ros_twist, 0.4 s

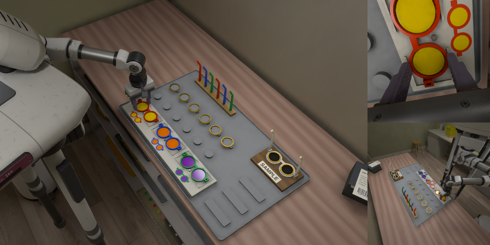R 609 26 41, 0 0 -100, -94 33 0, 53. Base. Camera -111 -735 1134, 52 39 -76, 59 -81 -1

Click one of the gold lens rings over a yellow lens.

twist: {linear: {x: 0.003, y: -0.001, z: 0.033}, angular: {x: 0.00, y: 0.00, z: 0.00}}
gripper: {position: 0.052}
cmd_vel: {linear: {x: 0.000, y: 0.000}, angular: {z: 0.000}}
